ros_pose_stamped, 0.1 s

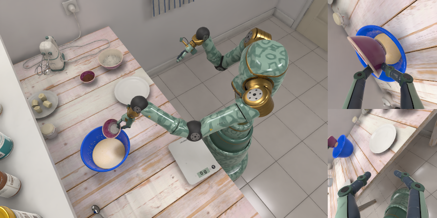R 396 -122 184, 59 45 -67, 10 -86 -50, 36, tips 0 -24 96, 0 23 97. L 571 314 177, 48 28 -83, -84 -14 -53, 0, tips 0 2 94, 0 -5 97. Camera 307 690 1049, 10 -50 -86, -98 -20 0
right_pose: {position: {x: 0.3956, y: -0.1218, z: 0.1840}, orientation: {x: -0.912, y: 0.035, z: -0.315, w: 0.260}}
right_gripper: {position: 0.0363}
right_thumb: {thumb_x: 0.0000, thumb_y: -0.0238, thumb_z: 0.0961}
right_index: {index_x: 0.0000, index_y: 0.0234, index_z: 0.0969}
left_pose: {position: {x: 0.5707, y: 0.3140, z: 0.1768}, orientation: {x: -0.748, y: 0.598, z: -0.103, w: 0.269}}
left_gripper: {position: 0.0000}
left_thumb: {thumb_x: 0.0000, thumb_y: 0.0018, thumb_z: 0.0937}
left_index: {index_x: 0.0000, index_y: -0.0053, index_z: 0.0970}

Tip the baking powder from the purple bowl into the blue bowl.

right_pose: {position: {x: 0.3953, y: -0.1218, z: 0.1841}, orientation: {x: -0.912, y: 0.035, z: -0.315, w: 0.261}}
right_gripper: {position: 0.0364}
right_thumb: {thumb_x: 0.0000, thumb_y: -0.0231, thumb_z: 0.0962}
right_index: {index_x: 0.0000, index_y: 0.0229, index_z: 0.0965}
left_pose: {position: {x: 0.5754, y: 0.3205, z: 0.1786}, orientation: {x: -0.760, y: 0.585, z: -0.101, w: 0.265}}
left_thumb: {thumb_x: 0.0000, thumb_y: -0.0203, thumb_z: 0.0757}
left_index: {index_x: 0.0000, index_y: 0.0317, index_z: 0.0480}
